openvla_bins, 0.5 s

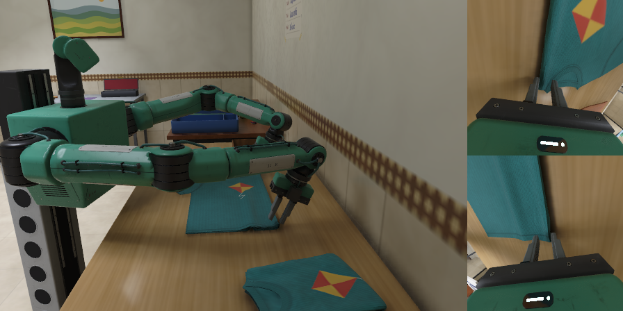R 125 178 1000, -38 89 26, 92 36 15, 25. L 104 52 1414, -39 89 24, -92 -36 -15, 25. Base. Camera 497, -2 -96 -29

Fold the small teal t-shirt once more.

126 106 121 128 132 114 64 126 107 122 129 132 115 59 128 128 128
